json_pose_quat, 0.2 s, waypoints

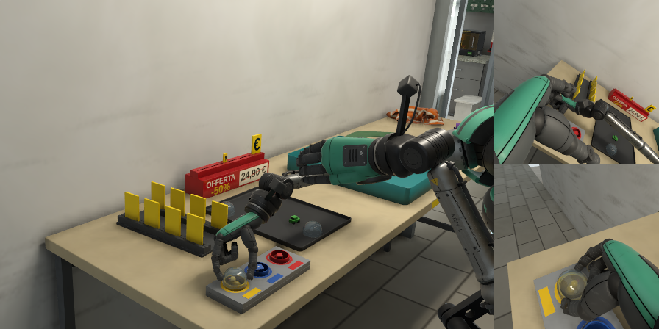R 679 0 898, -5 58 -81, 100 8 0, 31, tips 15 15 124, 15 77 125, 6 44 65, -10 42 57, -22 41 52. L 512 88 1190, -13 -89 -43, -99 11 5, 96, tips 15 12 123, 21 -106 124, 4 -106 125, -13 -107 122, -28 -104 102. Base. Camera 748 994 1480, -8 -94 -32, -100 7 5
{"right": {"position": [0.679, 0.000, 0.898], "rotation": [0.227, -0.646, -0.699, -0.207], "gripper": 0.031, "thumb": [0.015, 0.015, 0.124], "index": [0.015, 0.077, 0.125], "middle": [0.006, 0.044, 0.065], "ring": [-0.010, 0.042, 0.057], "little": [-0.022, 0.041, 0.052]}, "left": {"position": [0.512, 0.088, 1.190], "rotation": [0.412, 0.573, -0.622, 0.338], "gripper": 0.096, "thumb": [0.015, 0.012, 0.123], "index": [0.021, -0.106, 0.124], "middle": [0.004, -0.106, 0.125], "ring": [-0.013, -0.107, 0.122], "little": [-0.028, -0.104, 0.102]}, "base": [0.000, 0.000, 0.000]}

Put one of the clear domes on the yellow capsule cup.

{"right": {"position": [0.679, -0.001, 0.897], "thumb": [0.016, 0.014, 0.124], "index": [0.015, 0.078, 0.125], "ring": [-0.010, 0.041, 0.058], "little": [-0.021, 0.041, 0.052]}}
